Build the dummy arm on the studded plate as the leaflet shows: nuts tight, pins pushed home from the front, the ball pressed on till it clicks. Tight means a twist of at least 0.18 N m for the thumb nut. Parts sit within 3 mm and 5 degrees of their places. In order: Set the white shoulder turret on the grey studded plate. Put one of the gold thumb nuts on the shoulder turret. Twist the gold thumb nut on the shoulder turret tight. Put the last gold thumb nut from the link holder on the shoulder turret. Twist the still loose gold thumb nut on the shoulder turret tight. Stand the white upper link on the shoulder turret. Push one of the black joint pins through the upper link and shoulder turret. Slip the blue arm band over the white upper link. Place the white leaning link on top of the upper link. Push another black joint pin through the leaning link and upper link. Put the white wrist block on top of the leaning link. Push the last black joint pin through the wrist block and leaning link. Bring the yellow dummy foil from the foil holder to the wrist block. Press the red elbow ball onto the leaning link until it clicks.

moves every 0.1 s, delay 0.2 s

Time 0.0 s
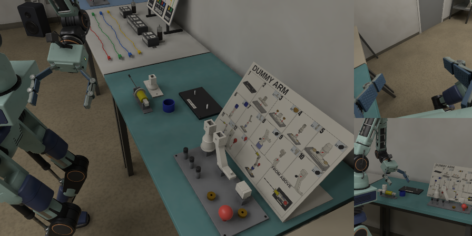C540 R419617402495553415400494502138e398501433

hold
B501498502
B503494507
B505488513
B508482520
B510477526
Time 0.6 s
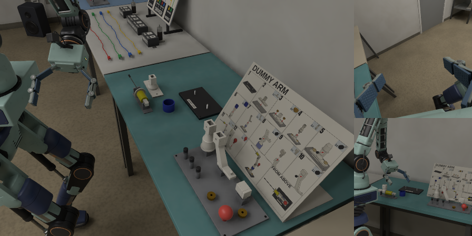C540 R420617401496553415400494501138e399501432

B513473532
B514470535
B516468538
B516466540
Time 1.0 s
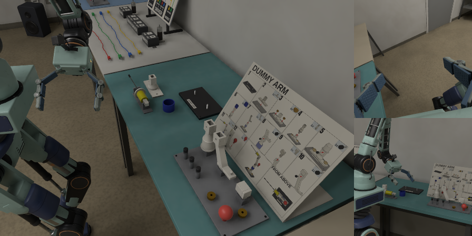C540 R428617397503553415400494492138e403501426

B517465541
B517465541
B516467539
B515469536
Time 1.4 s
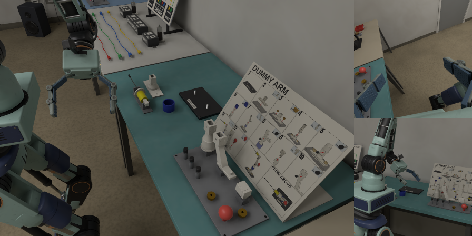C540 R439617392513553416402494481138e411501419

B513472532
B511476527
B508482522
B505487515
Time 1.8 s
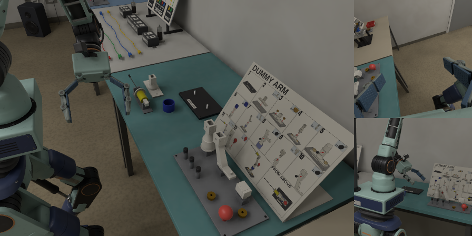C540 R450617389522553418405494470138e420501412

B503493508
hold
hold
hold
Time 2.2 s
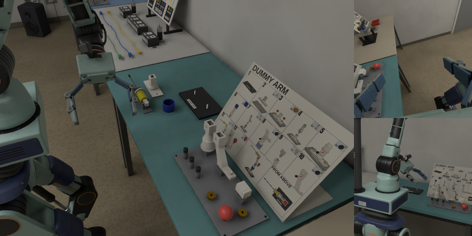C540 R454617388525553419406494467138e424501410

hold
hold
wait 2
R501501503501501498500
R504503508503502496500
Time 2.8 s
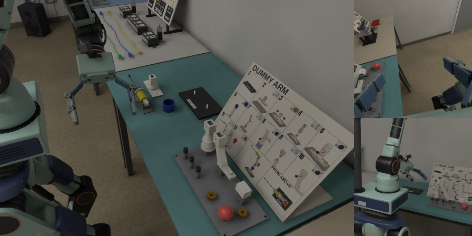C540 R454617388525553419406494467138e424501410

R506506514506502493500e497500506
R509508520509503489500e495500509
R511509528512505486500e494500511
R513511534514506485500e494500512
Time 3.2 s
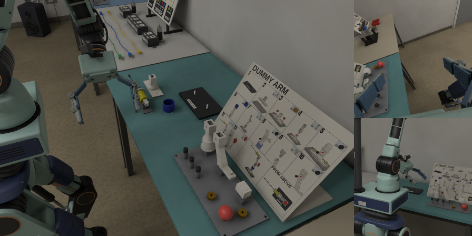C540 R456619393528556422405504469138e424501411

R514512541517507483500e492501514
R515512547520509481500e490500515
R515511553522510480500e489499515
R515509559525511480500e486500516
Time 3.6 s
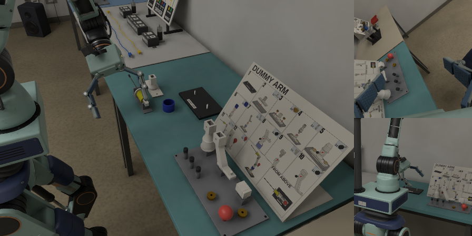C540 R462624409535565432407533484138e421501417

R514507564527511481500e484499515
R512504569529511482500e482499514
R509501573531512483500e481500514
R505497575531512485500e480500513
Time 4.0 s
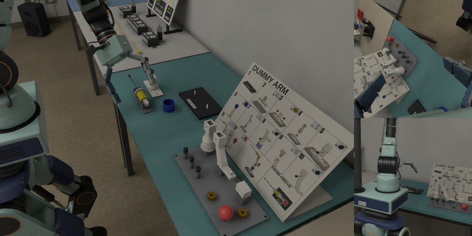C540 R468628435545575451421559517138e416502424

R501494576532512488500e480500512
R498490576532512490500e479499510
R494487573531511493500e479499508
R490485570530509495500e480499506
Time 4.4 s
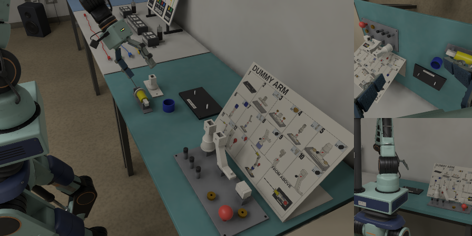C540 R469626468554581478441556559138e408502431

R488483564528508497500e481499504
R486482559526507498500e482499504
R486483551523505500500e485499503
R487485541518504501500e488499501
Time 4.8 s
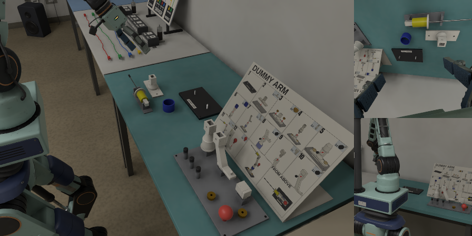C540 R465619497558581505455527585138e400502434

R488486533515503501500e490500501
R490490524511502501500e492500500
R494494514507501501500
R498497506
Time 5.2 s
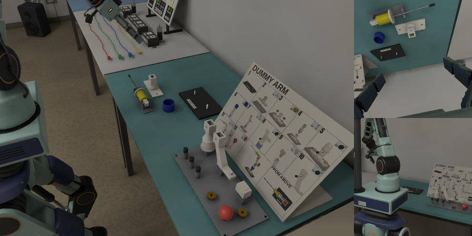C540 R459613514558578521461504592138e394502435

hold
hold
R500500500
R500502500
R500507500e499507500
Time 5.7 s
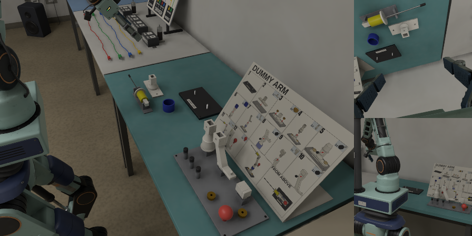C540 R458612516558578524461500592138e393502435

R500514500e499514500
R500519500e500519500
R500523500e500521502
R500525500e499522503
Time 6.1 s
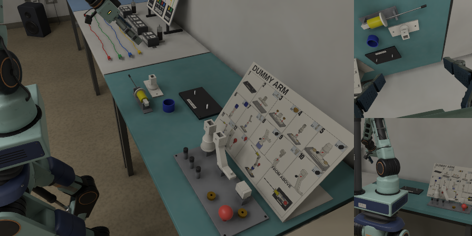C540 R458616517558578524461500592138e393505436

R500524500e499521502
R500520500e500520500
R500519500e500520499
R500520500e500520499
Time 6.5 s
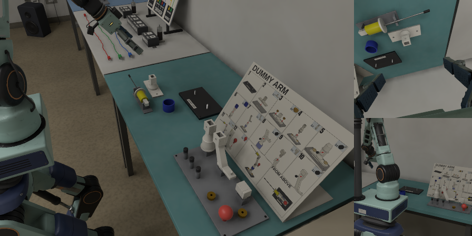C540 R458627517558578524461500592138e393515437

R500521500e500520500
R500520500e500520500
R500520500e500520500
R500519500e500520499
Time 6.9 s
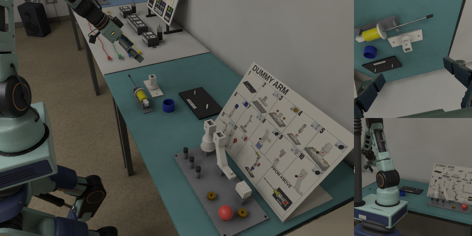C540 R458635517558578524461500592138e393523437

R500520500e500520499
R500520500e500520499
R500521500e500521500
R500520500e500520499
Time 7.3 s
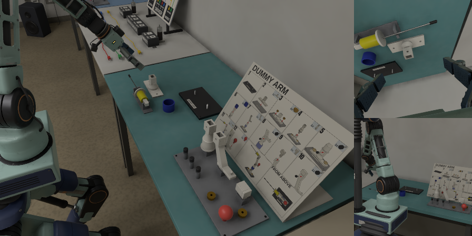C540 R458644517558578524461500592138e393532437

R500516500e501519497
R500511500e501515495
hold
hold
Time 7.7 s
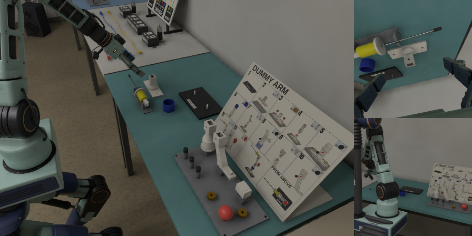C540 R458652517558578524461500592138e393541436

hold
R500501500
hold
R501502500500500500460
R507507500500501500460
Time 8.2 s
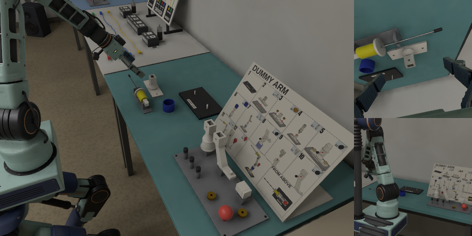C540 R458652517558578524461500592138e393543435

R515512500500501500460
R521518501500501500460
R524522502501501500460
R521523503501501500460
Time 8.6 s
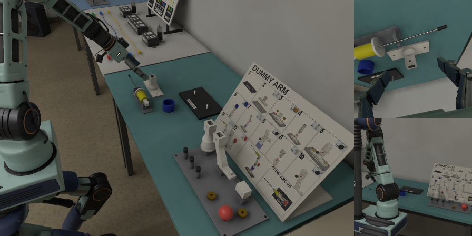C540 R462656517558578524462500593111e394544438

R517520505500501500467
R511514504500500500500
R506509503
R503503501
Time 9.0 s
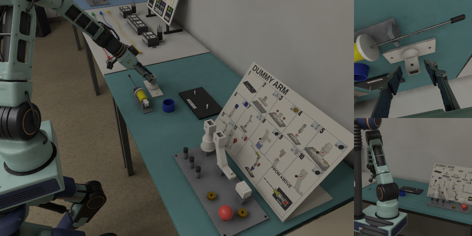C540 R471665518558578523464500593056e397550446

R501501501
hold
R500500500500500500467
hold
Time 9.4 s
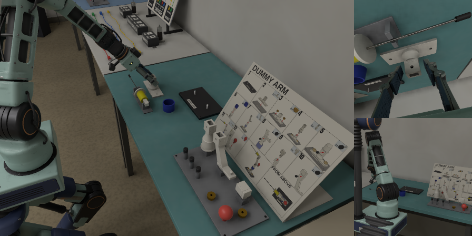C540 R472667519558578523463500593056e398551448

hold
hold
hold
hold
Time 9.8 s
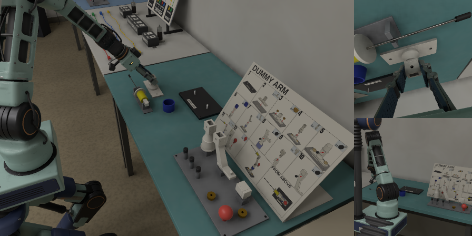C540 R472667519558578523463500593033e398551448

hold
hold
R500495500
R502488499
R509479495
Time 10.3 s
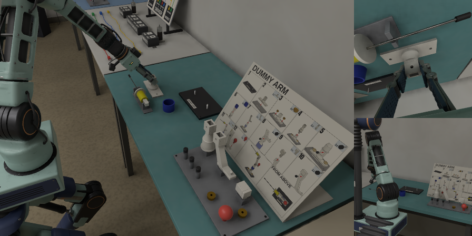C540 R472667519558578523463500593032e398551448

R517473490
R528472485500499500500
R536476480
R542482477500499500500
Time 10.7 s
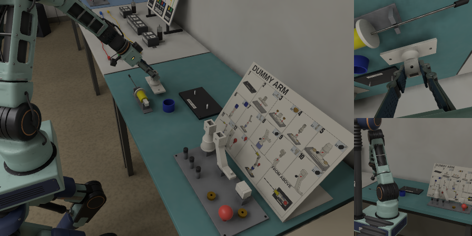C540 R476659517558578523463500593032e400548442

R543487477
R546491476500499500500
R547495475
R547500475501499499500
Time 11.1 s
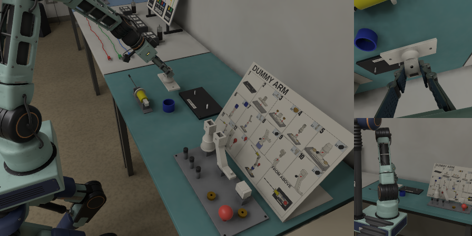C540 R493650508558578524462500592032e408545434

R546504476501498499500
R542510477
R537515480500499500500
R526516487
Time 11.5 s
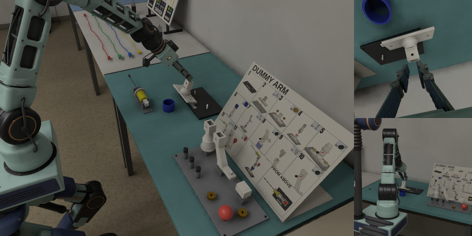C540 R513650497557578526460499592023e420546430

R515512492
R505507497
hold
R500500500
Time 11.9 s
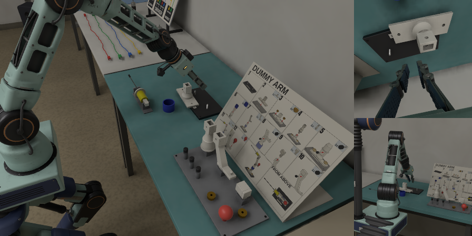C540 R525656491557578526459499591023e429550429

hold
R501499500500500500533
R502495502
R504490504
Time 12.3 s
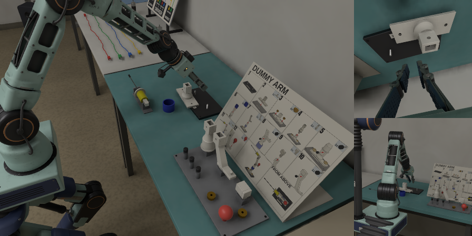C540 R525657491557578526459499591023e429550429

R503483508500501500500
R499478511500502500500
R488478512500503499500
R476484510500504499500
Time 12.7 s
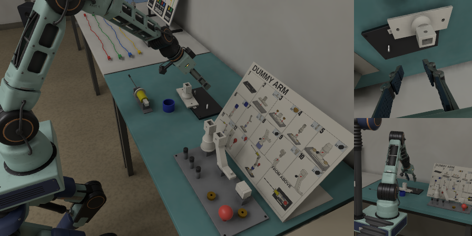C540 R527653493557578526460499591056e430550428

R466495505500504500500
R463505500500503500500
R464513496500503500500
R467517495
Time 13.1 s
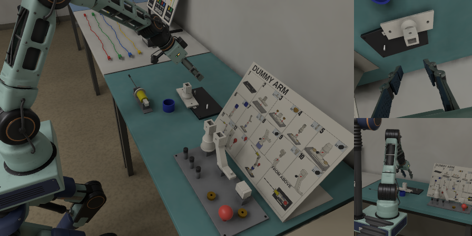C540 R518646496559577523464499593056e421546429

R477515495e487498504
R486510496e494499502
R494505498e498500501
R498502500
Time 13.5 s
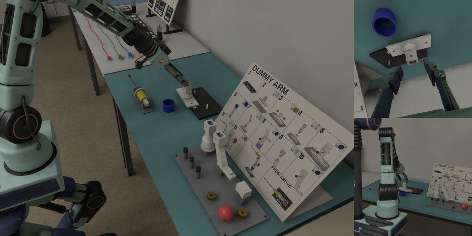C540 R504652495560577522467499594056e411544431

hold
hold
R506507502
R512514504500501500500
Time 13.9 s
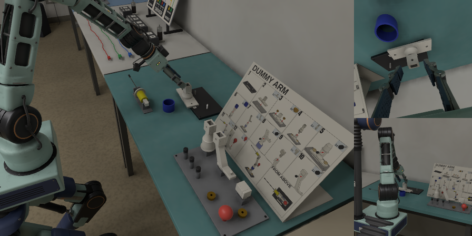C540 R502653494560577522467499594056e411544432

R516520505
R517521506
R514517505
R508510503
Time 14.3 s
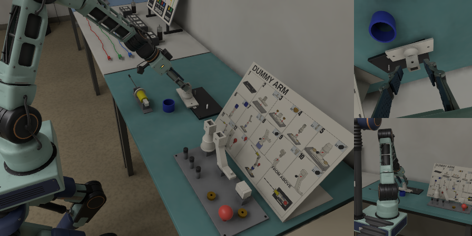C540 R506658495560577521468499595056e414547437

R503503501
R501502500
hold
R500500500500500500467
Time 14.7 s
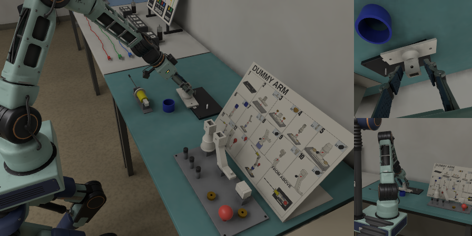C540 R511664497560577521468499595056e417551441

hold
hold
hold
hold
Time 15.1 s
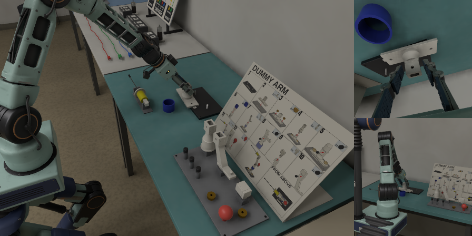C540 R511664497560577521468499595047e417551441

hold
hold
hold
R499495500
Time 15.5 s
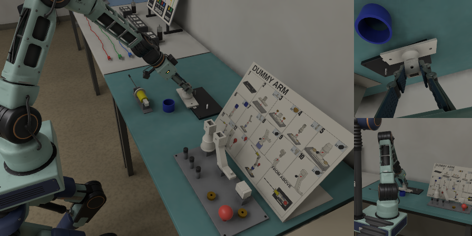C540 R511664497560577521468499595032e417551441

R498490498
R496482493500499500500
R495478487500498500500
R503479484500496500500
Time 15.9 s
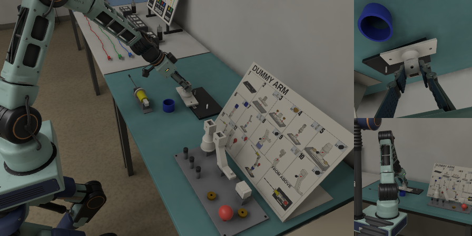C540 R510661496560577521467500595032e417550439

R516486482500495500500
R529497489500496500500
R537504498500497500500
R531508503500498500500
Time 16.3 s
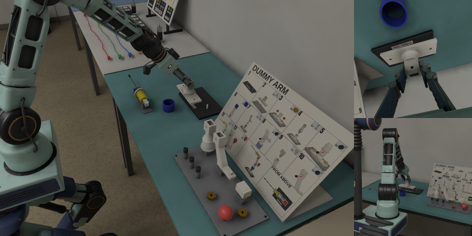C540 R514653489559577524462500593032e418545429

R521506503
R509503502
R502501502
hold
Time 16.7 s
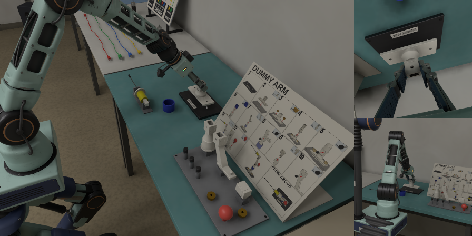C540 R525656490558577526460499592032e429550428

R499499500500499500500
hold
hold
R500503500
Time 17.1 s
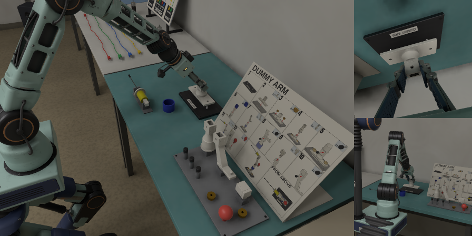C540 R525656491558577526459500591032e429550428

R501505500
R500505500
R500504500
R500505500
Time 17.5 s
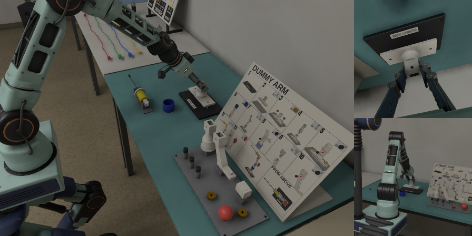C540 R526658491558577526459499591032e430550429

R500505500
hold
hold
hold
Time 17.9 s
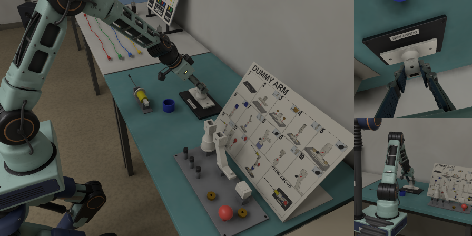C540 R526660491558577526459500591032e430551430

R500505500
R500510500
R500510500
R500507500
hold
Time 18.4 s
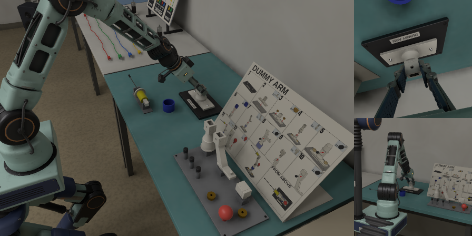C540 R525662491558577526459500591032e430552432

R500502500
hold
hold
R500501500500500500515
R500501500500500500514
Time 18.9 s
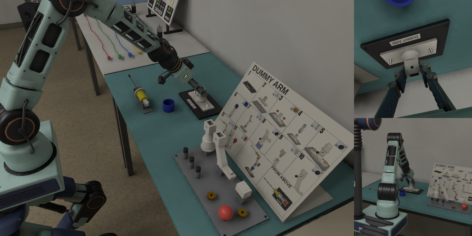C540 R526664491558577526459499591032e430553433

hold
hold
hold
hold
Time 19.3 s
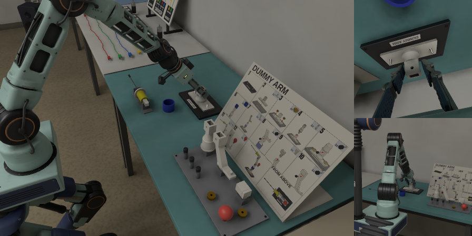C540 R525664491558577526459499591046e430553433

R497495498
R492488496
R485479493
R480472490500500500494
R479465487
R481462482499501502500
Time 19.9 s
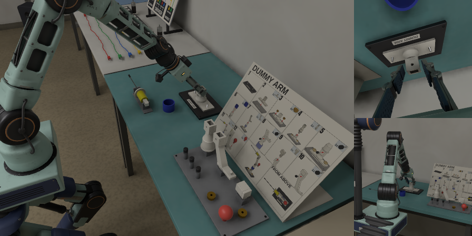C540 R522659489558577526459499591046e426549430

R484460478499501503500
R489459472499501504500
R491462465499502506500
R493468459499503508500
